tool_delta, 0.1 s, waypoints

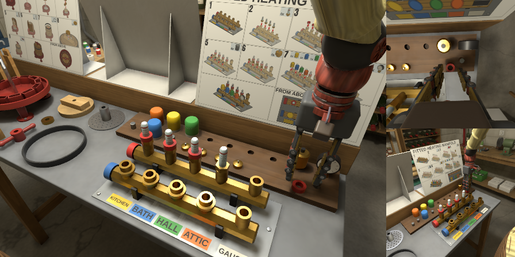R 235 400 369, 0 100 0, 89 0 -46, 40. Base. Camera 1322, -1 60 80, 100 2 0

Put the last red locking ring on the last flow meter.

R501500518500500500500 B500500500
